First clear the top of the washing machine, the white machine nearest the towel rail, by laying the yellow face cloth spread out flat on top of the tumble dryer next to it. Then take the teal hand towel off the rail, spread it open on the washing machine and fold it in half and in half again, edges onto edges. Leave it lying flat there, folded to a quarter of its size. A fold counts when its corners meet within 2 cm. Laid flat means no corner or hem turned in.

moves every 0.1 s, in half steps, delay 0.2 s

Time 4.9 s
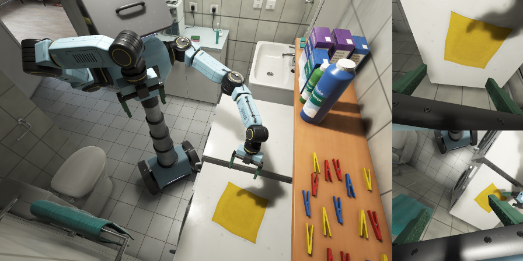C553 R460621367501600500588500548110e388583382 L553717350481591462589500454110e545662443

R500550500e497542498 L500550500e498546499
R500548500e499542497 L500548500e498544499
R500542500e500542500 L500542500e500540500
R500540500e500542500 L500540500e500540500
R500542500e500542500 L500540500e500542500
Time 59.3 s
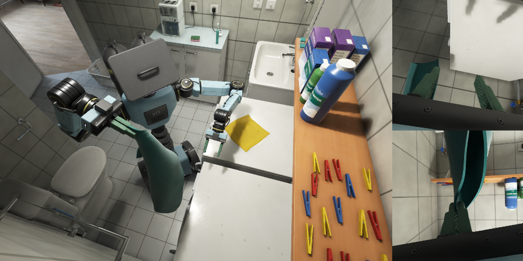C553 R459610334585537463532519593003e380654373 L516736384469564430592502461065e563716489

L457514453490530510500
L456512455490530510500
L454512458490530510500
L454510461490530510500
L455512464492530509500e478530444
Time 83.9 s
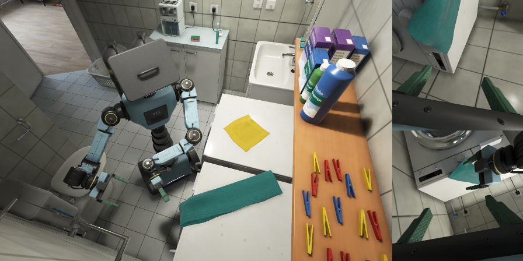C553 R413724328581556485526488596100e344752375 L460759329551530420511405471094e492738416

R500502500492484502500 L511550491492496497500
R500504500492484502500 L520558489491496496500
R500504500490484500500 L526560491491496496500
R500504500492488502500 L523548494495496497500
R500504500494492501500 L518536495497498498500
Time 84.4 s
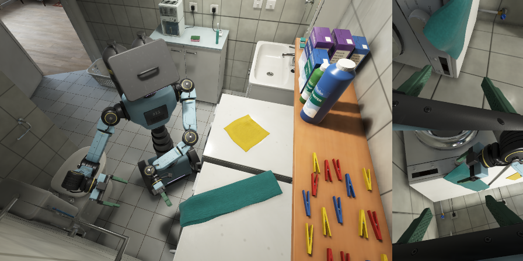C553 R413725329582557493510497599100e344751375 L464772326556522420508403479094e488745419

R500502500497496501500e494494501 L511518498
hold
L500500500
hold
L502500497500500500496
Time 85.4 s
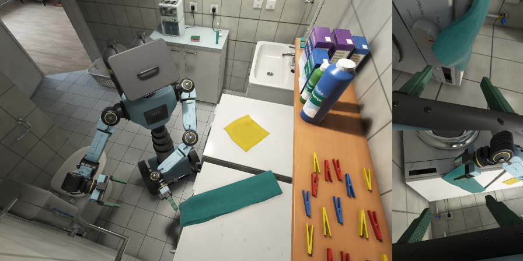C553 R413725329582557495507500600100e344751375 L473778322557520420507402480090e489745420

L542500481500500500460
L526500487500502500460
L511498495500500500460
L500496500500500500460
L497496501500500500460
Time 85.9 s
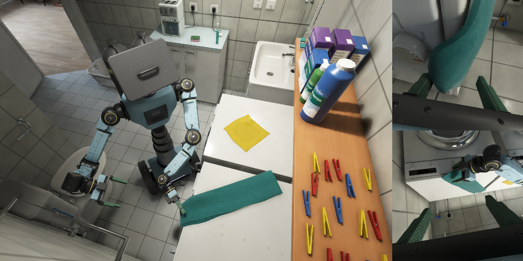C553 R413725329582557495507500600100e344751375 L481778318556520420507402480059e493744419

L500494500500500500460
L500494500500500500490
L500494500500500500492
L500494500500500500493
L500494500500500500495
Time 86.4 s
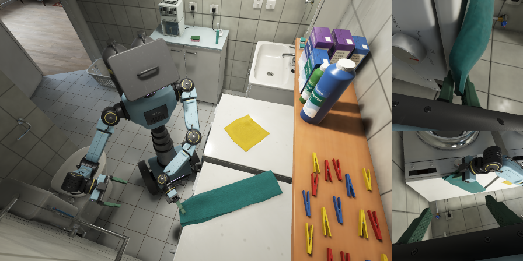C553 R413725329582557495507500600100e344751375 L481776318556520420507402480009e493743419

L500496500
L500496500
hold
hold
hold
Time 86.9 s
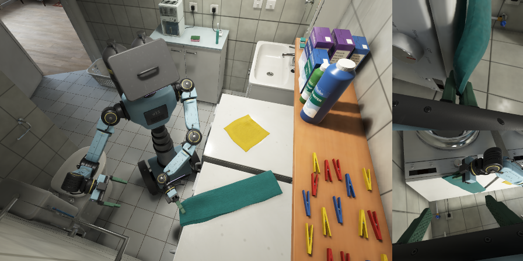C553 R413725329582557495507500600100e344751375 L481775318556520420507402480007e494743419

L501494498
L502488497500500500523
L501486498
L499490497
L499494497
hold
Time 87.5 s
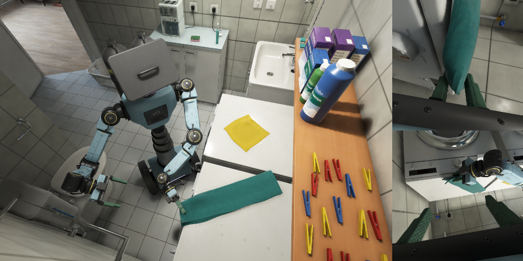C553 R413725329582557495507500600100e344751375 L481773318556520420507402480030e495742419

hold
hold
hold
hold
hold
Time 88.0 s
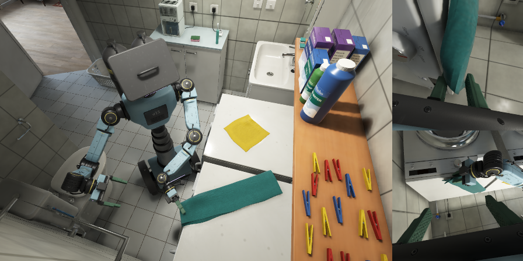C553 R413725329582557495507500600100e344751375 L481772318556520420507402480030e494742418

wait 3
L496498499
L491498499501498498500
L489498498501496498500
L489498498
L489498498498496499500
L491498496
L488496496501498498500
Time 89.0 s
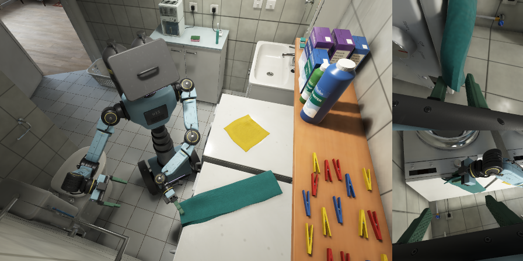C553 R413725329582557495507500600100e344751375 L479772317558520421506402480030e490741418

L489496498501498498500
L494498498500498500500
hold
hold
hold
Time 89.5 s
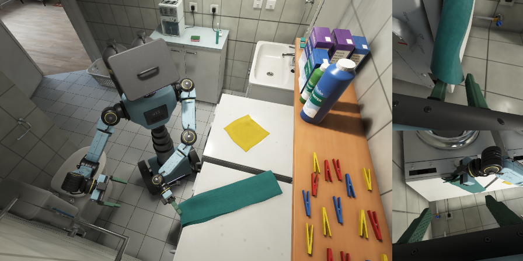C553 R413725329582557495507500600100e344751375 L477771316560519423506402480030e486741417

hold
L494502498
L489502495
L489502498500502500500
L494504501500502500540
L499508502500502500540
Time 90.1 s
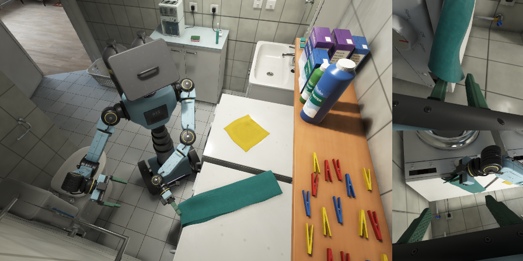C553 R413725329582557495507500600100e344751375 L475771316560519422506402480030e484741417

L499512502499504502540
L501518503499504502540
L501520503500502500534
L499512502
L497504501
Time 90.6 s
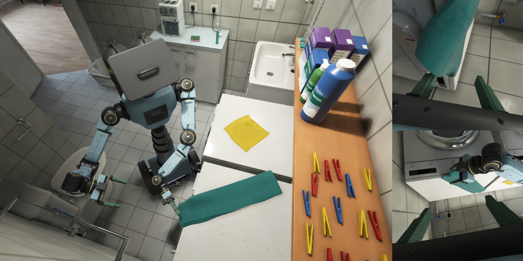C553 R413725329582557495507500600100e344751375 L475775316558519421506402481082e485743418

hold
hold
hold
hold
hold
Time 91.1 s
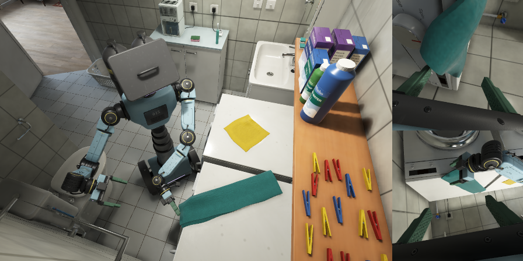C553 R413725329582557495507500600100e344751375 L475776316558519421506402480094e484743418

hold
hold
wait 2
L506504499496500499488
L510510500491500499500
L513510499489500498500
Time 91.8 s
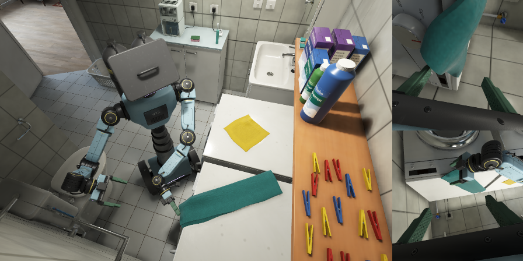C553 R413725329582557495507500600100e344751375 L475776316558518421506402482093e484743418

L514506497492500497500
L514504497494500498500
L516504499494498498500
L518504498494498498500
L514502497
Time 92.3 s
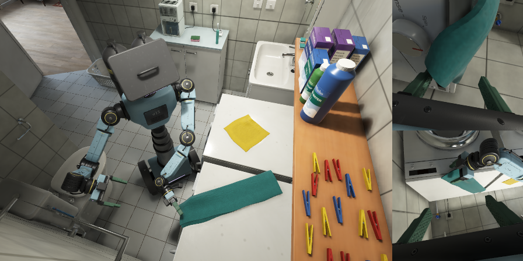C553 R413725329582557495507500600100e344751375 L479778316559511420504401489082e484745419

L511500498498500499500
L503500499498500499500
L500500500
hold
L500500500500500500460
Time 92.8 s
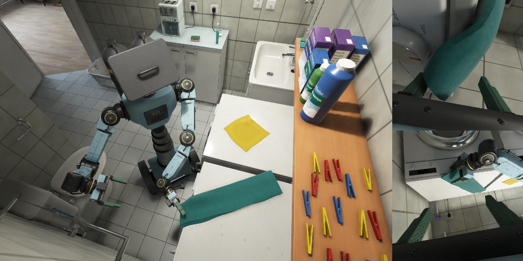C553 R413725329582557495507500600100e344751375 L481778316559509420503400491082e484745419

L497500501500500500460
L494500501500500500460
L493500503500500500460
L493500503500500500460
L496498502500500500465
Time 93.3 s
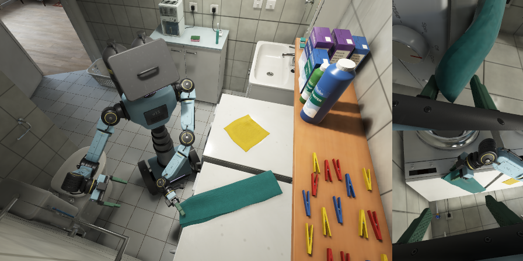C553 R413725329582557495507500600100e344751375 L480778316559509420503400492035e484745419

L497498501
L500500500
hold
hold
hold
L502498501500500507500
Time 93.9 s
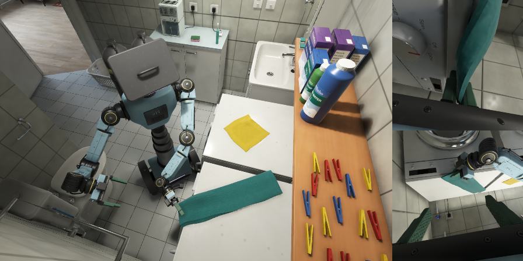C553 R413725329582557495507500600100e344751375 L480777316559508420502400492006e483745419

L503486502497498515500
L506472502493498524500
L506460502488498531500e543482493
L509452501486496531500
L506452502486496531500
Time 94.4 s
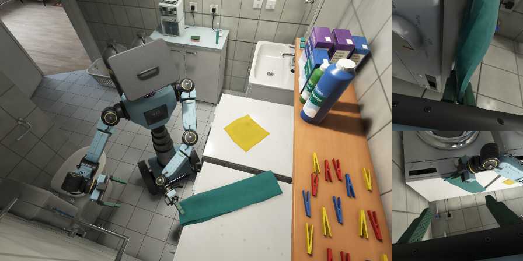C553 R413725329582557495507500600100e344751375 L481771316558513420519402498006e491743418

L506452502487496533500
L506452502487498533500
L507450500487498533500
L507450500487498533500
L504450501487498533500
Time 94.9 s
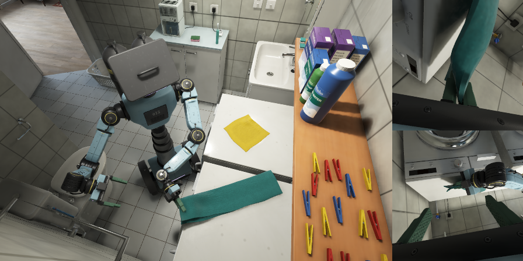C553 R413725329582557495506500600100e344751375 L483758317556521419547412510006e499740418

L503450502487498533500
L500446500489500534500e520484499
L500442500489500534500e518482498
L495434497487498533500e508482496
L488426496487498533500e498480492
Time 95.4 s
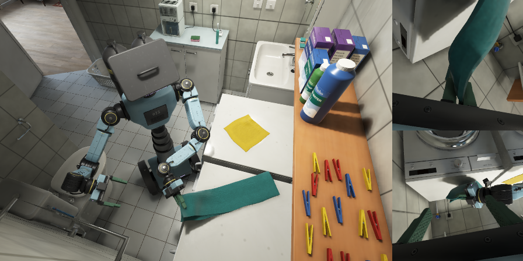C553 R413725329582557495506500600100e344751375 L483743317549528417571432519006e505737419

L480418494486500531500e494476488
L478416492486500531500e487474486
L480424494487498533500e485474487
L486432495487498533500
L506448502487500533500
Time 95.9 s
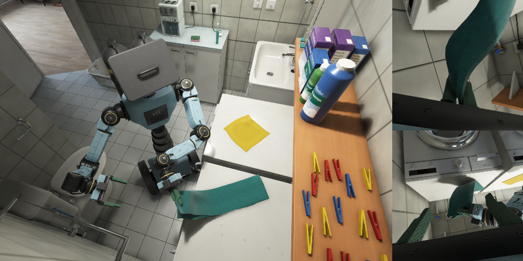C553 R413725329582557495506500600100e344751375 L479722316541531414587459526006e503730416

L535460509487500530500
L568472521490500529500
L588482527490500529500
L590492528491500523500
L581498524495500518500e558518535
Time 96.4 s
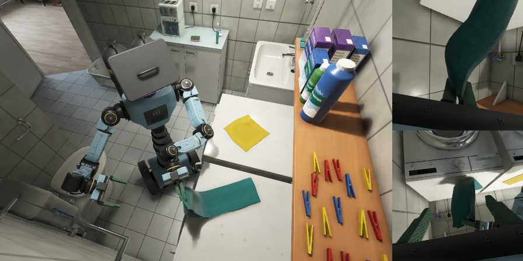C553 R413725329582557495507500600100e344751375 L491712320532532411595488529006e512733420

L575502522496500517500
L572504523495500514500
L558506518496500509500
L540506513497500508500
L520504506
